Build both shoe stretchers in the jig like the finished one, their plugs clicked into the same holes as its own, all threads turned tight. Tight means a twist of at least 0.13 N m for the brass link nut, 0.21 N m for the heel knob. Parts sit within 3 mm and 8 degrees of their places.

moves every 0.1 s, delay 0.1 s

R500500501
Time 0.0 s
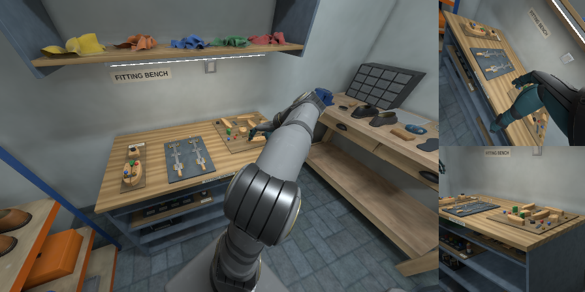C540 R538592361500600500436500577081t513490603i518589604m503590605e513550279 E460540

B502497498
B507491493
B514481485
B521472477
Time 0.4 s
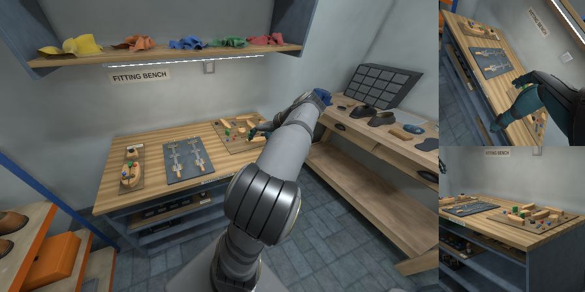C540 R538592361500600500436500577081t513490603i518589604m503590605e513550279 E460540

B527463470
B532456465
B535450461
B538446457
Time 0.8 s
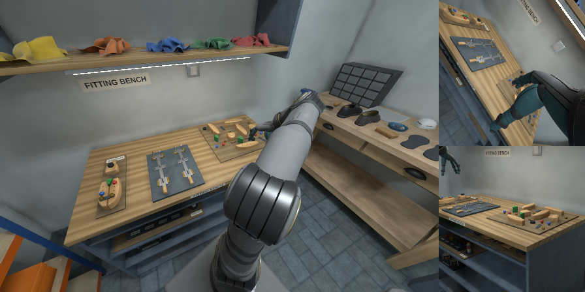C540 R538592361500600500436500577081t513490603i518589604m503590605e512550276 E460540

R500500501 B539443455
B539443455
B538445457
B536449460
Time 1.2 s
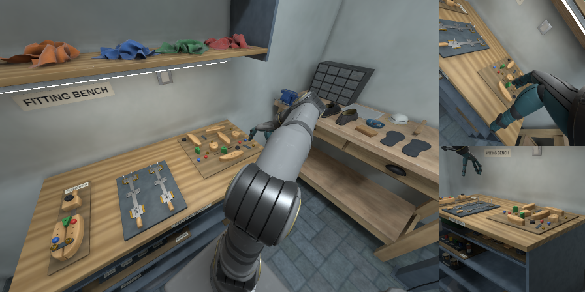C540 R538592361500600500436500577081t513490603i518589604m503590605e512550275 E460540

B533454464
B528461468
B523469474
B516478482
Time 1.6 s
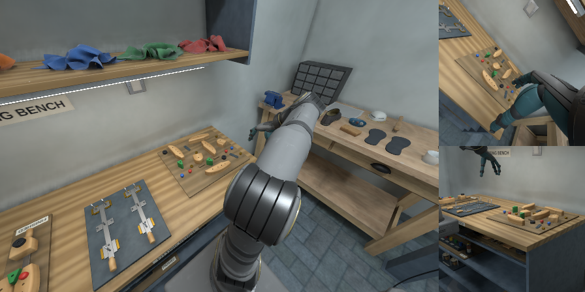C540 R538592361500600500436500577081t513490603i518589604m503590605e512550276 E460540

B509488490
hold
hold
hold
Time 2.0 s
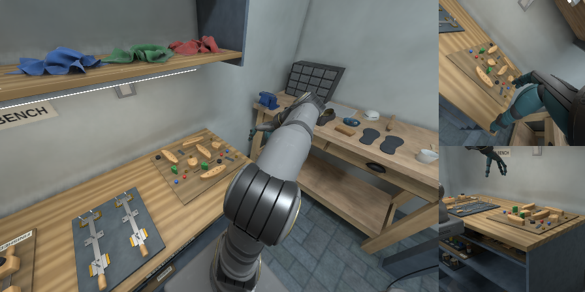C540 R538592361500600500436500577081t513490603i518589604m503590605e513550279 E460540

hold
hold
E507502
E529507
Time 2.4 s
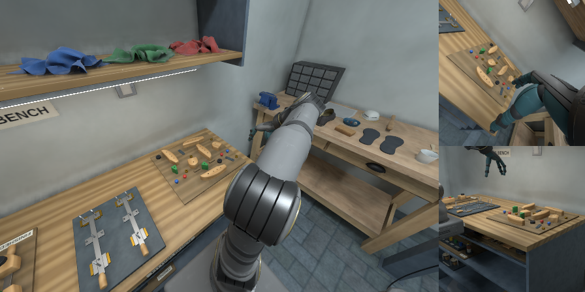C540 R538592361500600500436500577081t513490603i518589604m503590605e513550279 E460540

E562514
E596522
E617527
E620527
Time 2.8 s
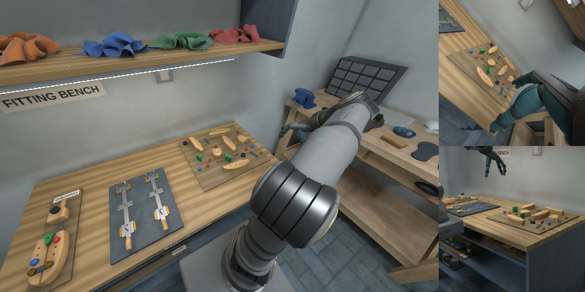C543 R571591347500600500458500591081t513490603i518589604m503590605e525548274 E475544

E602523
E569516
hold
hold
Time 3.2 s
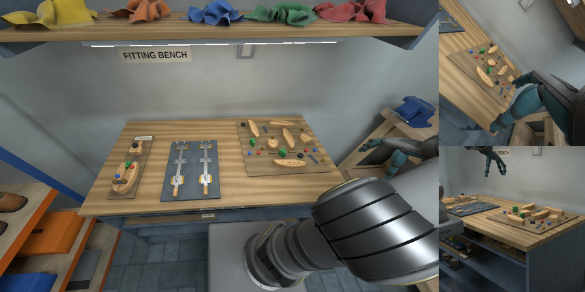C549 R611589310500600500497500600081t513490603i518589604m503590605e541547261 E498549

hold
hold
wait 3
R500504501e500504500
R500512501e500512500
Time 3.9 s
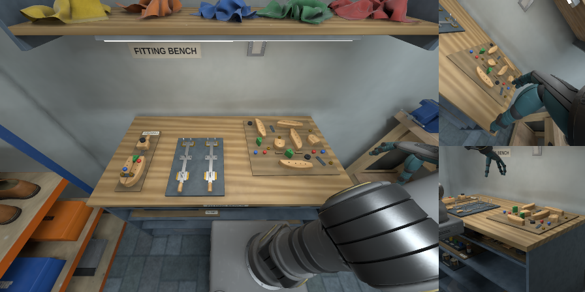C549 R614589307500600500500500600081t513490603i518589604m503590605e542546259 E500549

R500521501e500520500
R500526501e500524500
R500527501e500525500
R500523501e500525500
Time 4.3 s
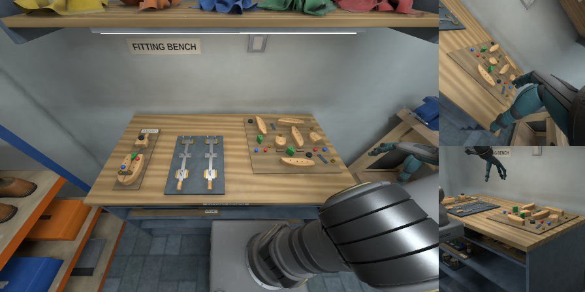C549 R614590307500600500500500600081t513490603i518589604m503590605e542546259 E500549

R500514501e500519500
hold
hold
hold
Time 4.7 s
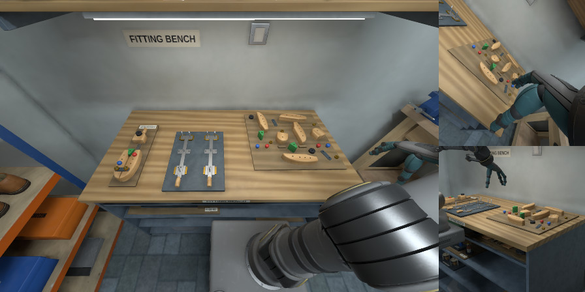C549 R614588307500600500500500600081t513490603i518589604m503590605e542546259 E500549

hold
hold
R504501506500501500500t500503501i500497501m500497500
R509503513500503500500t500505501i500495501m500495500
R517505525500507500500m500495500
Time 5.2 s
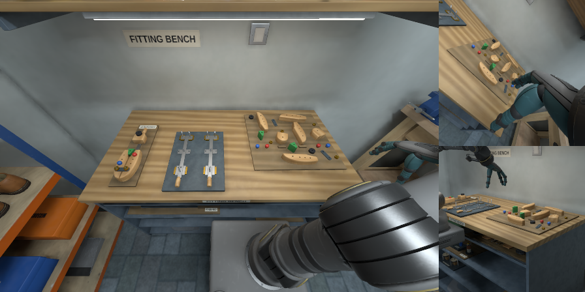C549 R615589308500600500501500600081t513491604i518587605m503588605e542546260 E500549

R522508536500510500500t500503501i500497500m500499500
R527511551500513500500t500514502i500492502m500496501
R528513562500516500500t500502500i500499500m500498500
R525515571500518500500t500511501i500493501m500496500
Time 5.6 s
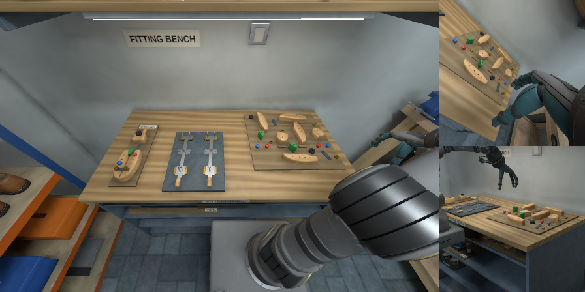C549 R623592322500600500514500599069t513500606i518580606m503584606e548547265 E500549

R520516574500519499500t501522500i499485501m500492500
R511518576501519499500t500495499i500503499m500501500
R503518577501519499500
R493519576501520499500
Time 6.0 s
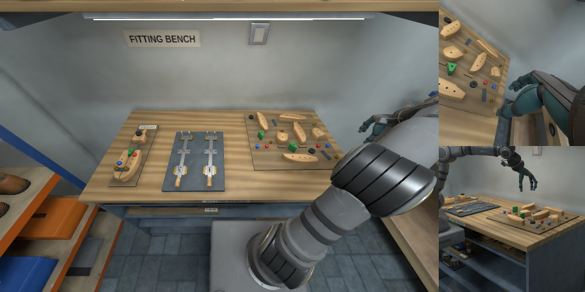C549 R629598348499600499537501593058t513507606i517575607m503580606e557552278 E500549

R484520574500521499500
R474521571501521499500
R465522567501521499500
R455523560501521499500
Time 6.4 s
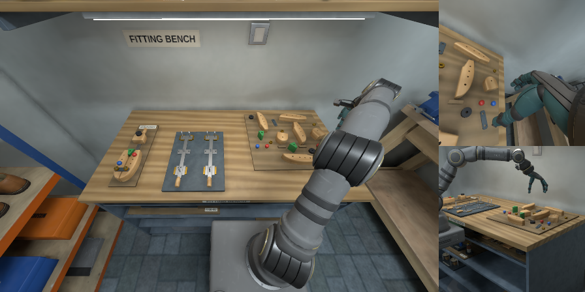C549 R623605374499600500559501580073t513497605i518582605m503583606e558558292 E500549

R448525552500521499500
R442526543500520499500
R437528534500520500500
R434531524501520500500
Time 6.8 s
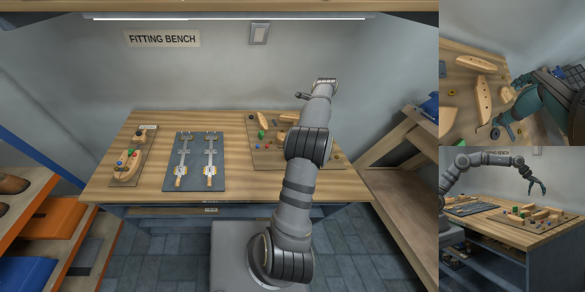C549 R604615393500600499578500563073t513497605i518582605m503583605e548565305 E500549

R434533517501519500500
R442535509500516500500
R453535504500512500500
R470530500500508500500
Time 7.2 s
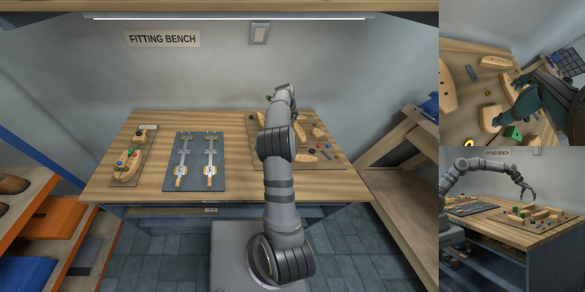C549 R581627399500600500590500544073t513497605i518582605m503583605e534571311 E500549

R484523499
R495513499
hold
hold
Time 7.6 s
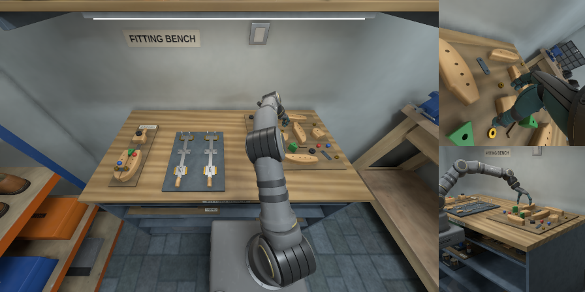C549 R575635399500600500592500539073t513497605i518582605m503583605e528573312 E500549

hold
hold
R500499500
hold
R500498500
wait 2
R501500500
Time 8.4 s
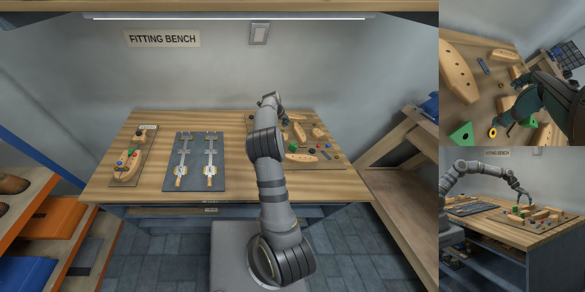C549 R575635399500600500592500539073t513497605i518582605m503583605e528573312 E500549

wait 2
B500497500
B501488500
B501475500
B502461500
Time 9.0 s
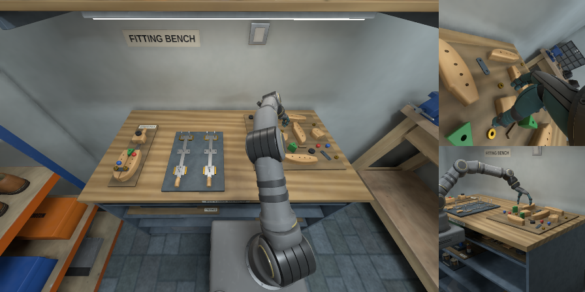C549 R575634399500600500592500539073t513497605i518582605m503583605e529573312 E500549

B503450500
B503442500
B503437500
B503434501
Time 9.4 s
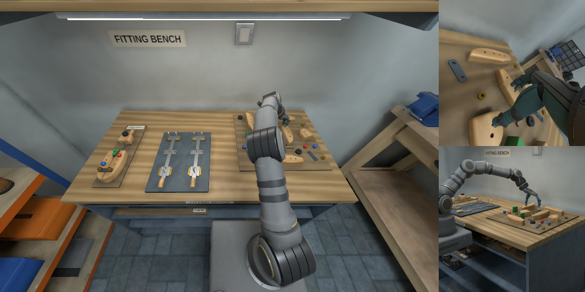C549 R575635399500600500592500539073t513497605i518582605m503583605e529573312 E500549

B504435501
B504440500
B503448500
B502458500
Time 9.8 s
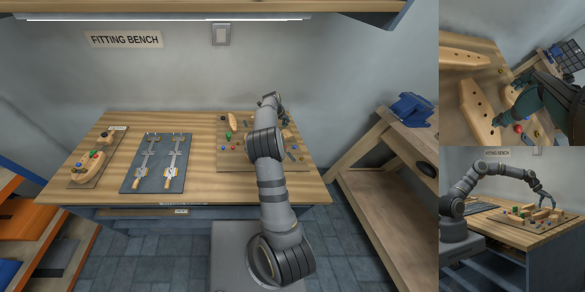C549 R575635399500600500592500539073t513497605i518582605m503583605e528573312 E500549

B501470500
B501483500
hold
hold
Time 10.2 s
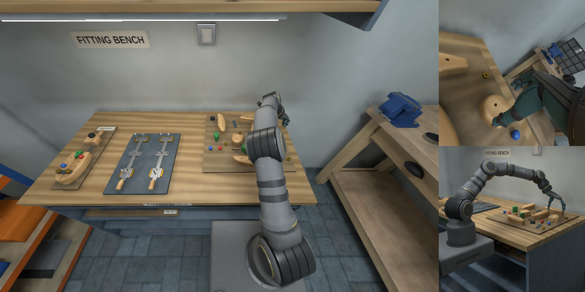C549 R575635399500600500592500539073t513497605i518582605m503583605e527573312 E500549

hold
hold
hold
R500505499500501500500
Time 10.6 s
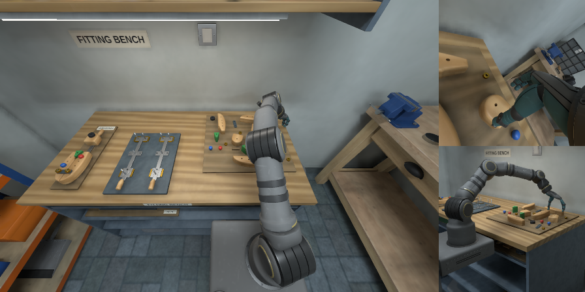C549 R575635399500600500592500539073t513497605i518582605m503583605e528573312 E500549

R499510497500502500500
R498518495500503500500
R498522493500504500500
R499522495
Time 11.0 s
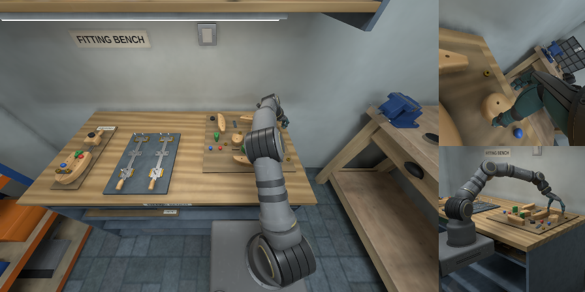C549 R575638398500600500593500537073t513497605i518582605m503583605e527574313 E500549

R500519497
R500514499
R500509500
R500505500
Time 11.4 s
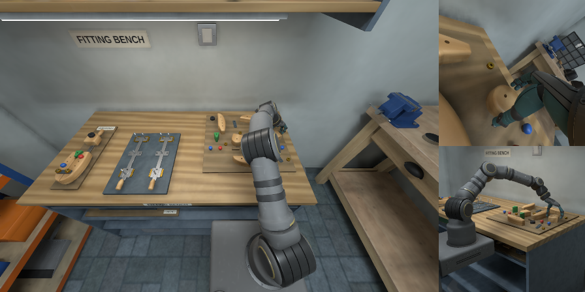C549 R574645396500600500594500535073t513497605i518582605m503583605e526576314 E500549

hold
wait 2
Rt500502500i500497500m500498500
Rt500504500i500495500m500496500
Rt500504500i500495500m500496500
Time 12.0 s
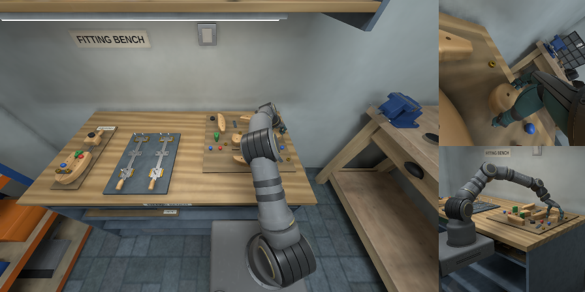C549 R574647396500600500594500535072t513497605i518581605m503583605e525576314 E500549

Rt500504500i500495500m500496500
Rt500504500i500495500m500495500
Rt500504500i500495500m500495500
Rt500504500i500495500m500495500
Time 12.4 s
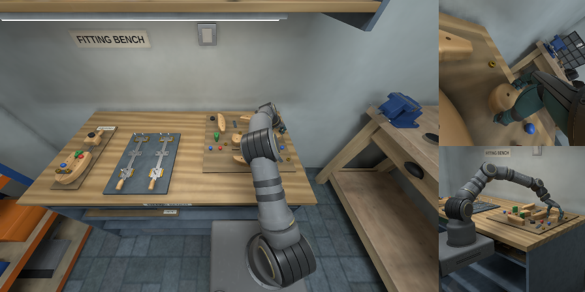C549 R574647396500600500594500535061t513502605i518575605m503577605e525576314 E500549

Rt500504500i500495500m500495500
Rt500499500i501500500m500495500
Ri500501500m500498500
Rt500506500i500496500
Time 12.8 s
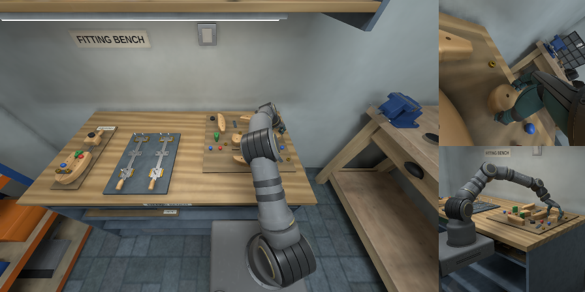C549 R574647396500600500594500535056t513503605i518572605m504572606e525576314 E500549

Rt500515500i499491500m500498500
R501499500t501519499i500489499m500496499
R501497500m500495499
R500493500i500488499m500494499
R499488500
R495484499500498500500
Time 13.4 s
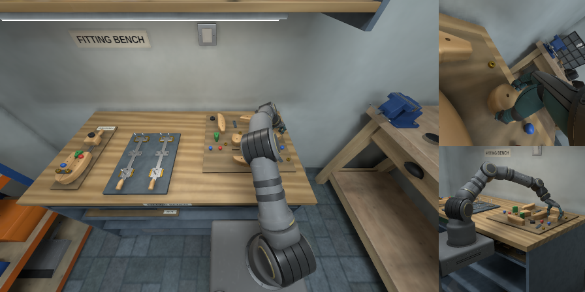C549 R574646396500600500594500535053t513506605i518571605m503572605e526576314 E500549

R486478495500492500500
R474474490500486500500
R458472483500477500500
R444474478500470500500
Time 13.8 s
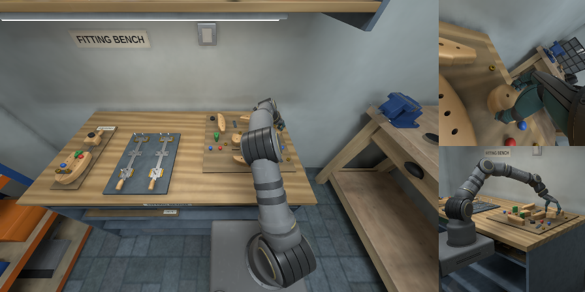C549 R570639395500600500590500543053t513506605i518570605m503572605e524570309 E500549

R435478475500465500500
R431482474500463501500
R430486473499463501500
R429488473499462500500
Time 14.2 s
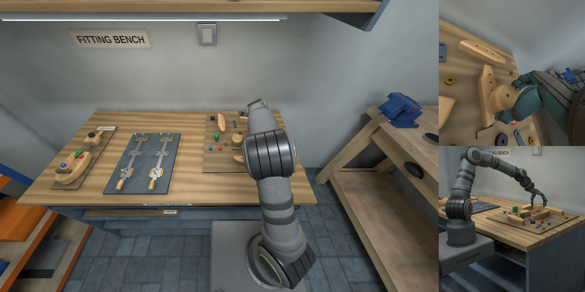C549 R547630387500600501566499575053t513506605i518570605m503572605e523556292 E500549

R429490473499462500500
R429491473500462500500
R429492473500462501500
R428493473500462501500
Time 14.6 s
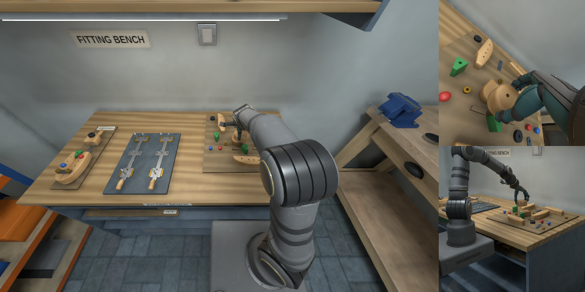C549 R521627377501600500523499597053t513506605i518570605m503572605e528550279 E500549

R429495474499462501500
R429496474499461500500
R428497474499461500500
R428498474500461501500
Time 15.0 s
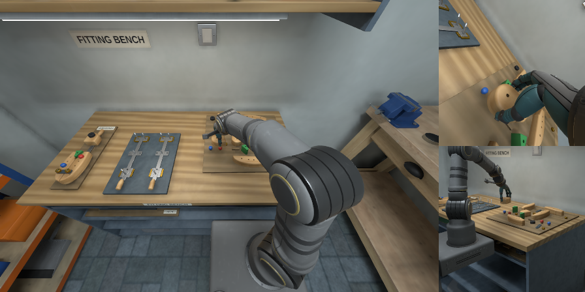C549 R495625367501600500475500597053t513506605i518570605m503572605e530548274 E500549

R428499474499462501500
R428500474499462501500
R427501474499461501500
R427502474499461501500
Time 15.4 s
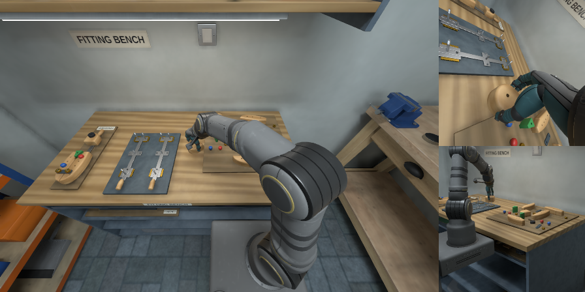C549 R468624357501600501433500574053t513506605i518570605m503572605e527550277 E500549

R428504474499461501500
R429506474499462502500
R436508477499466502500
R445510480499471502500
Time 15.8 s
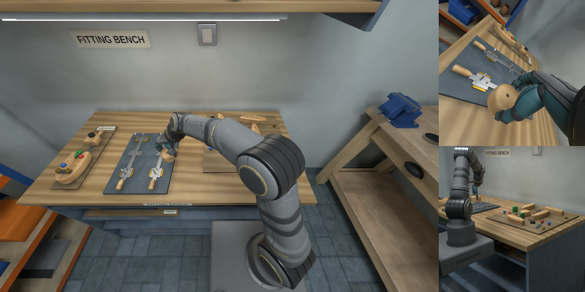C549 R442626347501600501406501533053t513506605i518570605m503572605e518555287 E500549

R461511486500479501500e476522517
R476510492500487501500
R490506497500494501500
hold
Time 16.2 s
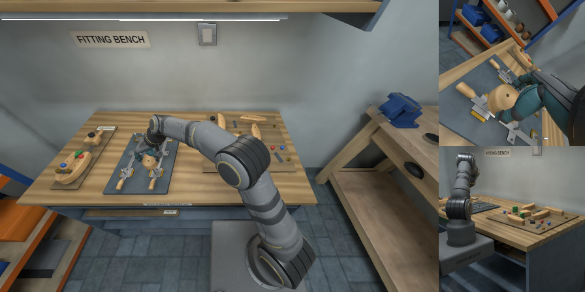C549 R426630341500600501400500504053t513506605i518570605m503572605e510563293 E500549

hold
hold
hold
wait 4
R504502499
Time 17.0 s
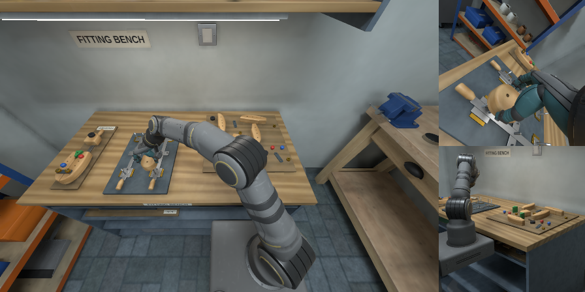C549 R425630341499600500400499502053t513506605i518570605m503572605e509564294 E500549

R506504498499501499500
R507506498
R506506499
R504505500
